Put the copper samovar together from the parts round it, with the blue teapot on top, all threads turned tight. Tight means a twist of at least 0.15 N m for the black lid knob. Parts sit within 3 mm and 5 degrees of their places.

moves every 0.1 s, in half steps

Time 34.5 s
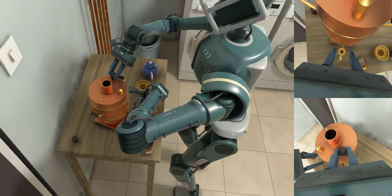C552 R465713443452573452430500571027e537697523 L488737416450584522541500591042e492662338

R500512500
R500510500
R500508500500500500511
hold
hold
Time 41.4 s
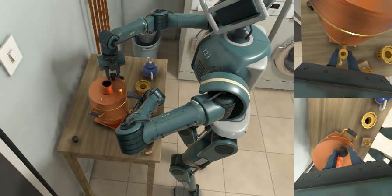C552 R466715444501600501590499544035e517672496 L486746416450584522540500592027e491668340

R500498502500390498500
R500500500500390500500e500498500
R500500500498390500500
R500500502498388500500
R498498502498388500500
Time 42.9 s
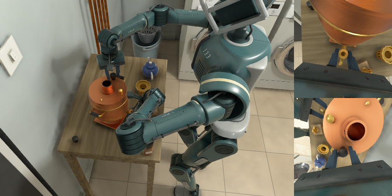C552 R465714445501600501409502459035e517666497 L486746416450584522540500592027e491668340

R500500500500390500500e500500500
R500498500498388498500
R500498500498388498500
R500500500500390500500
R500500500500388500500
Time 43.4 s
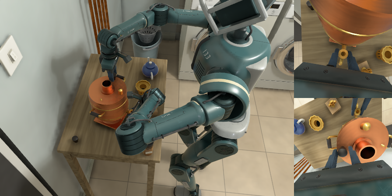C552 R465714444501600501489501401035e517666497 L486746416450584522540500592027e491668340

R500498500500388500500
R500500500500414500500
R500500500500458500500
hold
hold
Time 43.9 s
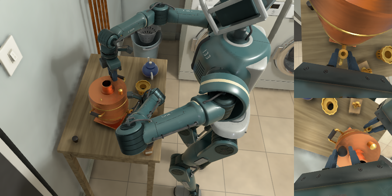C552 R465714444501600501548501412035e517665497 L486746416450584522540500592027e491668340

R500500502500500500496
hold
R500500500500500500496
hold
R500500500500502500496
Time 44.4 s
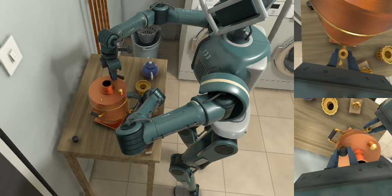C552 R465714444501600502548501412027e517665497 L486746416450584522540500592027e491668340

hold
R500500500500500500496
hold
R500502500500524500500
R500504500500568500500
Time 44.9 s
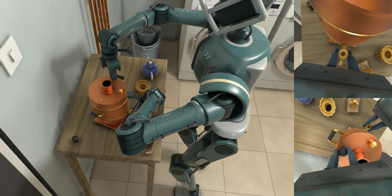C552 R465714444501600502535501406026e517665497 L486746416450584522540500592027e491668340

R500504500500600500500
R500506500500610500500
R500508500500610500500e498514496
R500510500500612500500
R500510500502612500500
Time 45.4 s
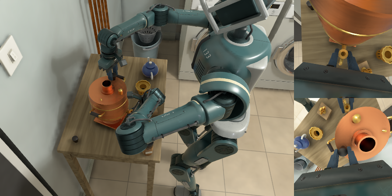C552 R465714445501600501438502421026e517666497 L486746416450584522540500592027e491668340

R500512500502610500500
R500512500502612500500
R500512500502612500500
R500512500502610500500
R500512500502610500500
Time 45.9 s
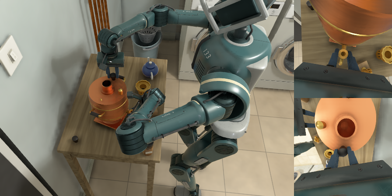C552 R466714445501600501401501513026e517667497 L486746416450584522540500592027e491668340

R500512500502612500500
R500510500502612500500e500518496
R498510500502612500500e502518498
R498510500502610500500
R498510500502612500500
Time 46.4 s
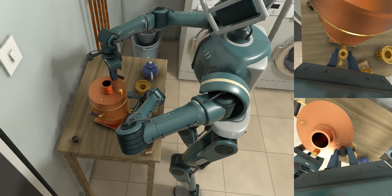C552 R466714445502600501461500592026e517669496 L486746416450584522540500592027e491668340

R498510500502612502500
R500510500502610502500
R500510500502612500500
R500510500502612500500
R500510500502612500500
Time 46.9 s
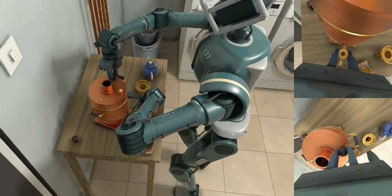C552 R466714444501600501559499581026e517671496 L486746416450584522540500592027e491668340

R500510500502610498500
R500510500502612498500e500518490
R500510500502612498500
R500510500502614498500
R500510500502614500500
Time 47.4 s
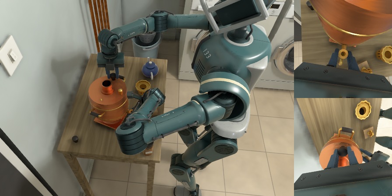C552 R465714444501600501599499489026e517674495 L486746416450584522540500592027e491668340

R500510500500612500500
R500510500500584498500
R500510500500542498500
hold
hold
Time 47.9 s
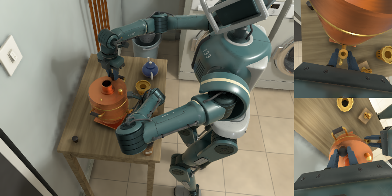C552 R465714444501600501582500443026e517675494 L486746416450584522540500592027e491668340

R502510500500500500510
R502510500500500500508
hold
hold
R500498500500492500500
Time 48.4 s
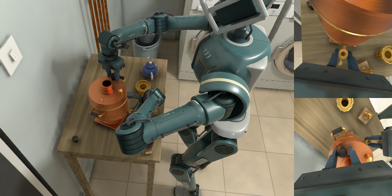C552 R466715444501600501583500444034e517676494 L486746416450584522540500592027e491668340

R500498500500454498500
R500500500500414498500
R500500502498394500500
R500500502498388500500
R500500502500388500500
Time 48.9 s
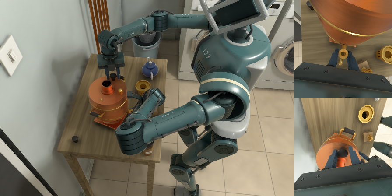C552 R466715444501600501597498525034e517673495 L486746416450584522540500592027e491668340

R500500500500390500500
R500498500498390500500
R500498502498390500500
R500500502500390500500e500496502
R500500502500388500500
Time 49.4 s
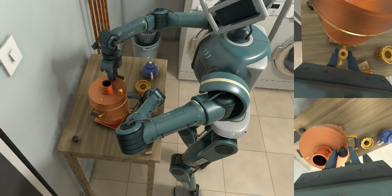C552 R466715444501600501528498596034e517671496 L486746416450584522540500592027e491668340

R500500500500390498500
R500498502498390500500
R500500500498388500500
R500500502500388500500
R498500500500390500500
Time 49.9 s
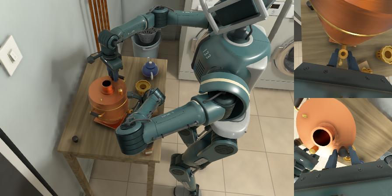C552 R466715444501600502432500573034e517669496 L486746416450584522540500592027e491668340

R498498500498390498500
R500498502498388498500
R500500500500390500500
R500500500500390500500
R500500500498390500500
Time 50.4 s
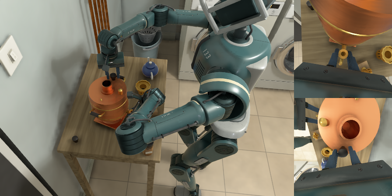C552 R465714444501600502402502479034e517667496 L486746416450584522540500592027e491668340

R498500500498390500500e500502500
R500498500500388500500
R500498498500388498500
R500500500500390498500
R500500500498388500500
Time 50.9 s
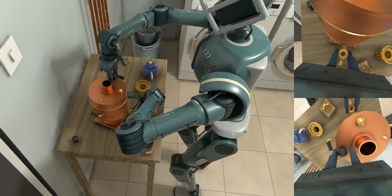C552 R465714444501600502469502405034e517666496 L486746416450584522540500592027e491668340

R500500500498388500500
R500500502500390498500
R500500500500396498500
R500498500500436500500
R500500500500478500500
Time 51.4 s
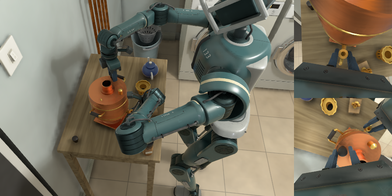C552 R465714444501600502547501412034e517665496 L486746416450584522540500592027e491668340

R500500502
R502500502500500500496
hold
R500500500500500500496
hold
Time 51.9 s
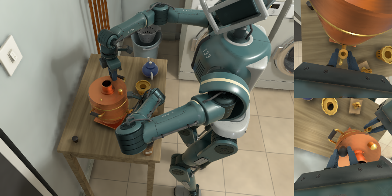C552 R465714444501600502548501412028e517665497 L486746416450584522540500592027e491668340

R500500500500500500496
hold
R500500500500508500500
R500502500500548500500
R500504500500588500496
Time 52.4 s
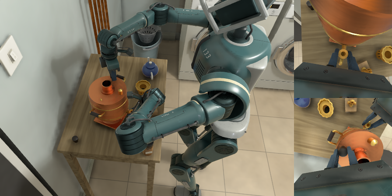C552 R465714444502600501525501403027e517665496 L486746416450584522540500592027e491668340

R500504500500606502500e498512498
R500506500500610502500
R500508500502612500500
R500510500502610500500
R500510500502610502500
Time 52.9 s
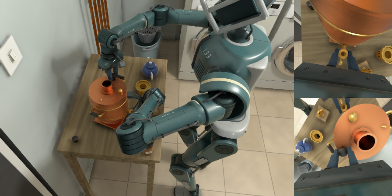C552 R465714445501600501430502428027e517667496 L486746416450584522540500592027e491668340

R500510500502610500500
R500510500502610500500
R500510500502610500500
R500510500502612500500
R500510500502612500500
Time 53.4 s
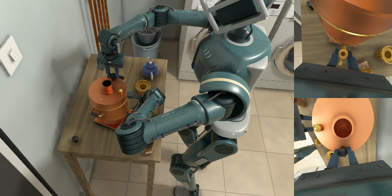C552 R465714445501600501403501524027e517667497 L486746416450584522540500592027e491668340

R500510500502612500500
R500510500502610500500e500518496
R500510500502610500500
R500510500502612500500
R500510500502612500500
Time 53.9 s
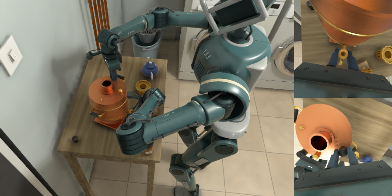C552 R466714444501600501471500596027e517670496 L486746416450584522540500592027e491668340

R500510500502612500500
R500510500502610500500
R500510500502610500500
R500510500502610500500
R500510500502612500500
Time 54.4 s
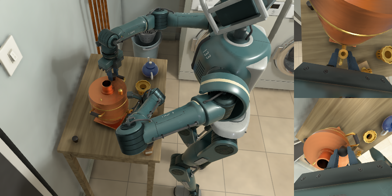C552 R466714444501600500568499573027e517671496 L486746416450584522540500592027e491668340

R500510500502610498500
R500510500502610498500e500520490
R500510500502610498500e500518490
R500510500502610498500e500514492
R500510500502610498500
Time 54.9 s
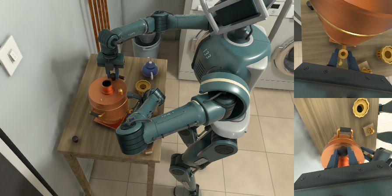C552 R465714444501600501598499479027e517674495 L486746416450584522540500592027e491668340

R500508500502604498500
R500508500502564498500
R500508500500524500500
hold
hold
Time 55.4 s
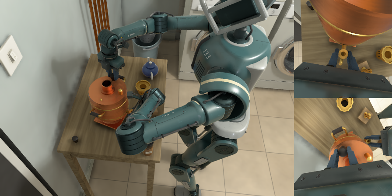C552 R465714444501600501582500443027e517675494 L486746416450584522540500592027e491668340

R500508500500498500510
R500508500500498498508
hold
hold
R500500500500492502500
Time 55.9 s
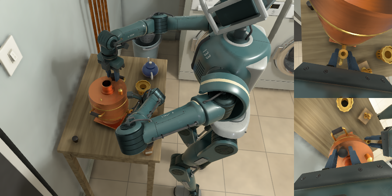C552 R466715444502600501583499444035e517676494 L486746416450584522540500592027e491668340

R500500500500454502500
R500500500500412500500
R500498502500394498500
R502500502498392498500
R502500502498390500500
